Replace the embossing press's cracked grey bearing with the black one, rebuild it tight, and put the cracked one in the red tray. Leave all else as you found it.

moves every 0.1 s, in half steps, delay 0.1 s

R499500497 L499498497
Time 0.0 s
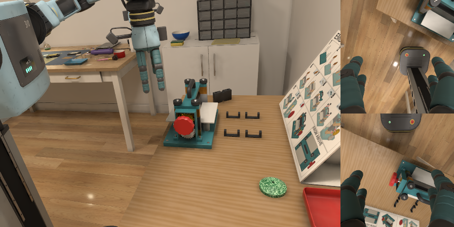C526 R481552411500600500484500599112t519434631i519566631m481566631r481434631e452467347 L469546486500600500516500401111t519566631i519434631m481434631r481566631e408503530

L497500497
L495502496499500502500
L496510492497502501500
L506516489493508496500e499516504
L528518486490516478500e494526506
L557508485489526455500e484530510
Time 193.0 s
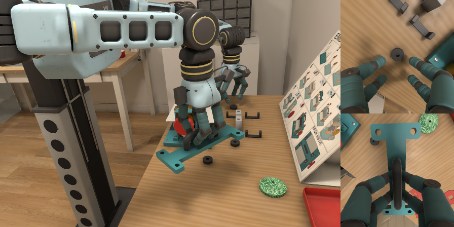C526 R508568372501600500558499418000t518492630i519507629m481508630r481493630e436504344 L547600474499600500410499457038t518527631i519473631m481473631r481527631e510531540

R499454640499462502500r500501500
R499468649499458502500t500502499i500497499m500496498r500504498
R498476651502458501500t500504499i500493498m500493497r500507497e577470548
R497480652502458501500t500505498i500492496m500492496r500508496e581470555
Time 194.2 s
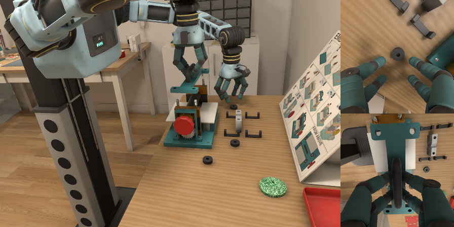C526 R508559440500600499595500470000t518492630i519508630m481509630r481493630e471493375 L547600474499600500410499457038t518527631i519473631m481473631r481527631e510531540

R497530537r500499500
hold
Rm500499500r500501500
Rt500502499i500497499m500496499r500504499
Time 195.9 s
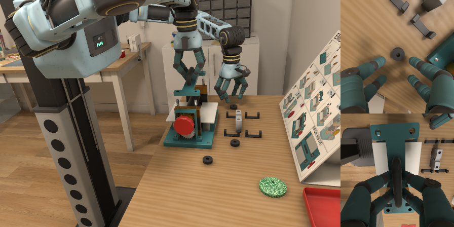C526 R508564445500600500597500475002t518491630i519509630m481510631r481492630e473495378 L547600474499600500410499457038t518527631i519473631m481473631r481527631e510531540

R497518497508506496500i500493497m500492497r500507497
R497522497
R496522499
R498520499m500495498
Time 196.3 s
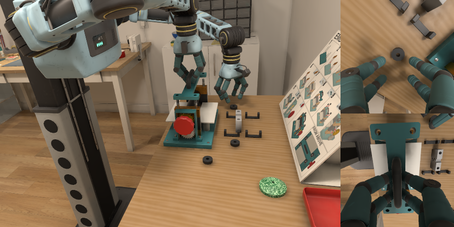C526 R508567444502600503596499472000t518492630i519507630m481508630r481493630e473497376 L547600474499600500410499457038t518527631i519473631m481473631r481527631e510531540

R497516501501500498500t500503499i500495498r500505498
Rt500502499i500496498m500496498
hold
Rm500496499r500504499
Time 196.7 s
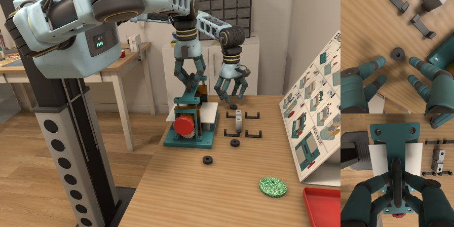C526 R508569445502600503596499472000t518492630i519507629m481508630r481493630e473498376 L547600474499600500410499457038t518527631i519473631m481473631r481527631e510531540

hold
Rt500503499i500495498m500495498r500506498
R498500499
R498510499i500496498r500505497
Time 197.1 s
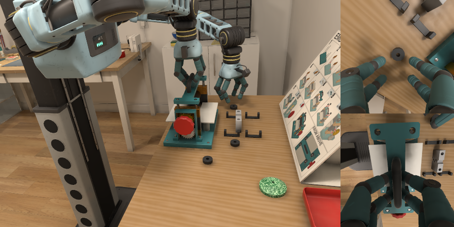C526 R508569445503600503596498472000t518492630i519507629m481508630r481493630e473498376 L547600474499600500410499457038t518527631i519473631m481473631r481527631e510531540

R498520499t500502500i500496499m500497499r500504498
R496528499i500497499
R496530499t500501500m500498499r500503499
R496526499i500498499m500499499r500502499
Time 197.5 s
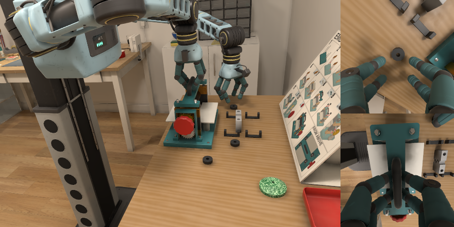C526 R508573445502600503596499472000t518492630i519508630m481509630r481493630e474500376 L547600474499600500410499457038t518527631i519473631m481473631r481527631e510531540

R498522499i500499500m500499500r500501500
R498510499t500501500
R498498499t500493501i500507501m500507501r500492501
Rt500486501i500514501m500514501r500484501
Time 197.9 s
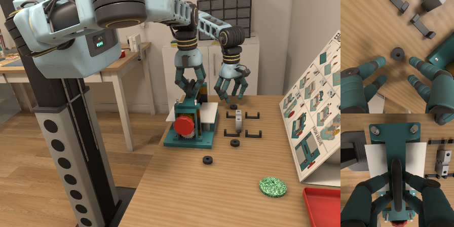C526 R508576444503600503596499472000t518491631i519508630m481509630r481493630e474501376 L547600474499600500410499457038t518527631i519473631m481473631r481527631e510531540

hold
Rm500509500r500490500
Ri500505500
hold
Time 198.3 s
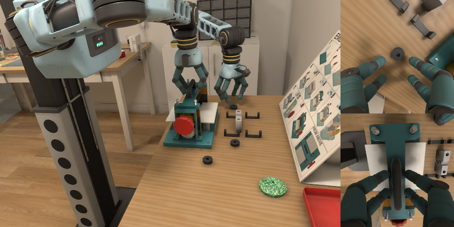C526 R508575444503600503596498472026t518478631i519521631m481522631r481478631e474501376 L547600474499600500410499457038t518527631i519473631m481473631r481527631e510531540

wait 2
R497486501e497488501
R497470501
R497450501
R500436494t500494500i500506500m500506500r500494500
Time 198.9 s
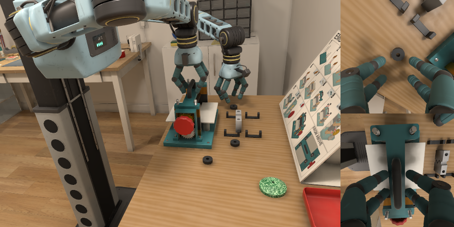C526 R508573445503600503596498472027t518478631i519522631m481522631r481478631e473499376 L547600474499600500410499457038t518527631i519473631m481473631r481527631e510531540

R515434471499504502500
R537442443497506501500i500505500m500505500
R557470415497510503500
R568500398497512503500
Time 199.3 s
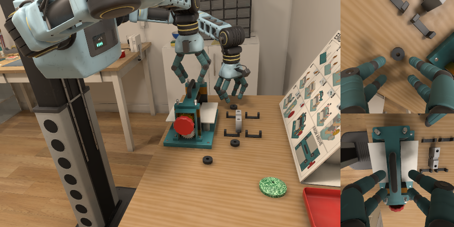C526 R512563440502600503595499470038t518473631i519527631m481527631r481473631e471496373 L547600474499600500410499457038t518527631i519473631m481473631r481527631e510531540

R574524387497512503500
R576538386496512501500
R573554389496512501500
R566570397496512501500e502534492
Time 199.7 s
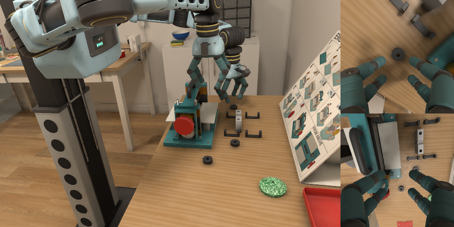C526 R524566422500600502593500464039t518472631i519528631m481528631r481472631e469501368 L547600474499600500410499457038t518527631i519473631m481473631r481527631e510531540

R555592413496510501500
R542610434496508499500
R526622458
R512624476499502497500
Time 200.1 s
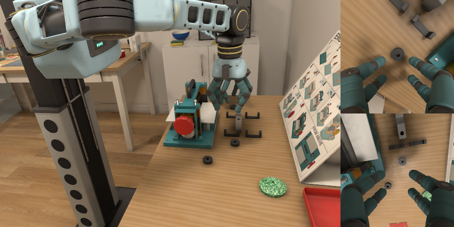C526 R533581409499600500591501459039t518472631i519528631m481528631r481472631e471508369 L547600474499600500410499457038t518527631i519473631m481473631r481527631e510531540

R503606490
R499584497
R497552501
hold
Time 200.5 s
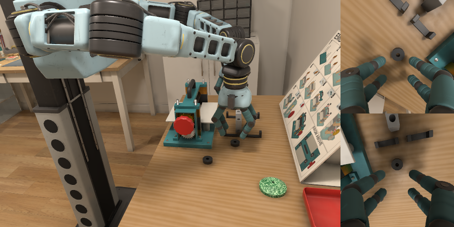C526 R534597407499600500591501458039t518472631i519528631m481528631r481472631e472516370 L547600474499600500410499457038t518527631i519473631m481473631r481527631e510531540

hold
hold
hold
hold
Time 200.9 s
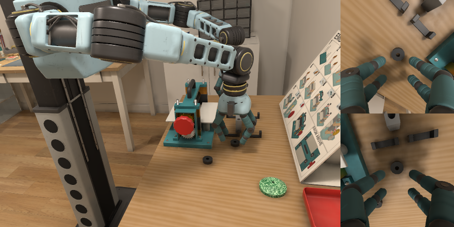C526 R534599407500600500591500458039t518472631i519528631m481528631r481472631e472516370 L547600474499600500410499457038t518527631i519473631m481473631r481527631e510531540

L496506499501492498500
R497502501 L492516498501486498500
R497520501 L492528498501486498500
R497538501 L494538498
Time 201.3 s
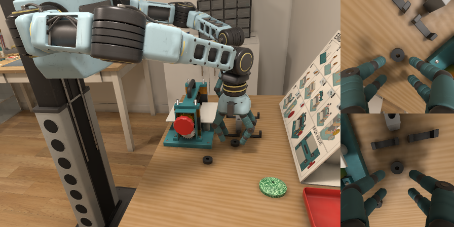C526 R534600407500600500591500458039t518472631i519528631m481528631r481472631e472517370 L546602474500600500412500452038t518527631i519473631m481473631r481527631e510532540

R497546501 L498536499
R498540499t500506500i500494500m500494500r500506500 L498530499t500494500i500505500m500505500r500495500
R498526499t500502500i500498500m500498500r500502500 Lt500499500i500501500m500502500r500499500
Rt500506498i500491498m500491498r500509498 Lt500494499i500508499m500509499r500491499
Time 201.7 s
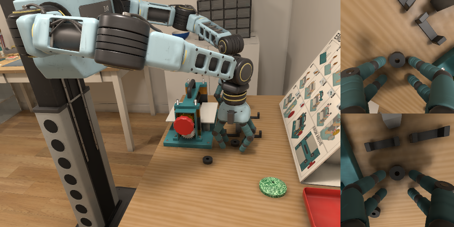C526 R534607407500600500591500458033t518476631i519525631m481525631r481475631e473520372 L546607474500600500413500451032t518524631i519475631m481475631r481525631e510534539

Rt500506500i500495500m500495500r500505500 L497502501t500495500i500504500m500504500r500496500
Rt500505500 Lt500495500m500504500
Rt500500501i500497501m500497501r500503501 Lt500496501i500503501m500504501r500497501
Rt500497500i500502501m500496501r500504501 Lt500496501i500503501r500496501
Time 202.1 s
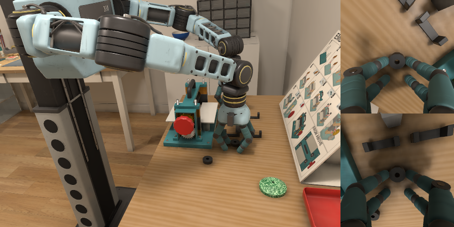C526 R534607407500600500591500458026t518479631i519521631m481520631r481480631e473521372 L546607474500600500413500451024t518520631i519479631m481480631r481521631e510534539

Rt500504499i500495499m500496499r500504499 Lt501500500i500499500
Rt500511497i500487496m500488496r500511496 Lt500496498i500506498m500505498r500495498
Rt500517495i500478492m500482492r500518492 Lt500491496i500514495m500512495r500489495
Ri500478491m500483492 Lt500486495i500521492m500518492r500482492
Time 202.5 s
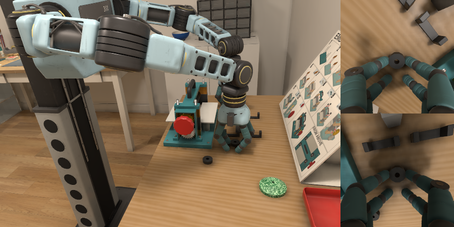C526 R534607407500600500591500458023t518481631i519520631m481510628r481490628e473521372 L546607474500600500413500451022t519518631i519480631m481486630r481515630e510534539

Rt500515495i500477491r500512495 Lt500487495m500516493
Rm500493497 L497496501t500486495i500522491m500511495
R497488501r500507497 L497488501500498500500
R497472501t500513496i500479492m500494498 L498474499
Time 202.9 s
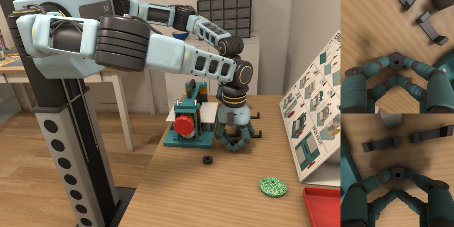C526 R534607407500600500591500458022t518482631i519520631m481506627r481494627e473521372 L546607474500600500413500451020t519517630i519480631m481495626r481506626e510534539

R497444501t500512496i500480492m500495498r500505498 L498448499
R497416501t500511496i500481493m500496498r500504498 L498422499
R496390499500498500500i500482494m500497499r500503499 L496398499
R493376502499494502500t500510497i500484494m500498499r500502499e489440488 L494384498500498500500
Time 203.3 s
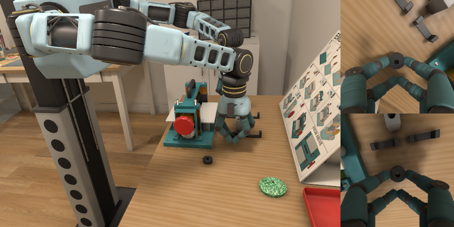C526 R534596407500600500591500459022t518482631i519520631m481506627r481494627e472515369 L546597474501600500413500450020t519517630i519480631m481495626r481506626e510530541

R486370506499480502500t500509497i500484495m500499500r500501500e485438487 L486380498500492500500
R474372515499462502500i500485495e483438488 L473380493500484500500
R457388524499436502500t500508497m500499500r500501500e476448482 L449392488500472500500
R442412532499412502500r500501500e476460482 L428406481502458501500
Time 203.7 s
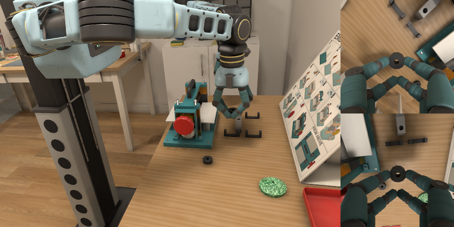C526 R531576409500600500597500475022t518482631i519520631m481507627r481493627e469505367 L543578473501600499417501444020t519517630i519480631m481495626r481506626e510523543

R430438536499396502500t500508498i500486496m500500499r500499500e477474480 L407428475501444503500
R427460538499390502500e479484481 L394448470501434503500
R427476538499390502500i500485495r500501499e484492484 L390468469499430502500t500488496i500521492m500507497r500494497
R432488537499396502500e487496488 L394482470499434502500
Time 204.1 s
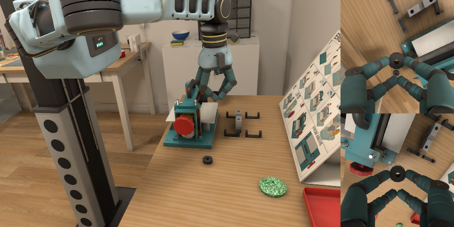C526 R520568415501600499595500532023t518482631i519520631m481507627r481492627e465501363 L528568469501600500440501420020t519517630i519480631m481495626r481506626e511519543

R444502530499414502500 L413498476499446502500
R459512523501438503500 L438510482501462503500
R475512513501462503500 L463512490501478503500
R487508506 Li501519493m500505498r500495498
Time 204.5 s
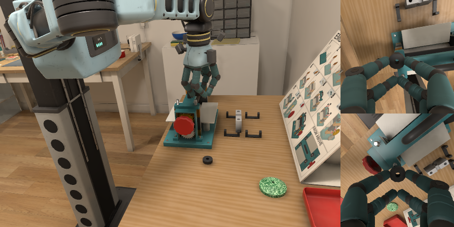C526 R513569419500600500575500566023t518482631i519520631m481507627r481492627e464502362 L517569465501600500461501408020t519517630i519481631m481495627r481506626e511520541

Lt500488496i501519493
Li501519493
Lt500489496i501518493m500505498r500496498
Li501518493m500504498
R498502499 L498502499t500490497i501517494r500497499
